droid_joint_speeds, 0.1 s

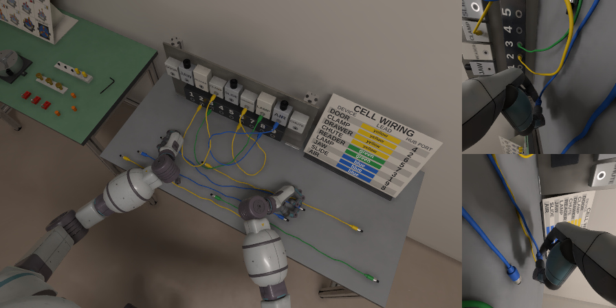R joints 60 34 -43 100 -16 -91 17, 792 -354 35, 5 -79 -62, 100 1 8, 0, tips 24 44 133, 27 74 135, 9 54 82. L joints 54 26 -34 102 -22 -84 4, 801 300 35, 17 77 -61, -98 16 -7, 0, tips 24 -44 133, 27 -74 135, 9 -54 83. Torso joints 442. Base. Camera 365 -266 1279, 37 20 -91, 46 -89 0

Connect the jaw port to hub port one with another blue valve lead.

[0.00, 0.01, 0.02, 0.04, 0.01, -0.03, -0.02, 1.00, 0.000, 0.000, 0.000, 0.000, 0.000, 0.000, 0.000, 0.010, -0.003, 0.01, 0.00, 0.01, 0.03, 0.01, -0.03, -0.03, 1.00, 0.000, 0.000, 0.000, 0.000, 0.000, 0.000, -0.001, -0.001, -0.014, 0.000, 0.000, 0.000, 0.00]
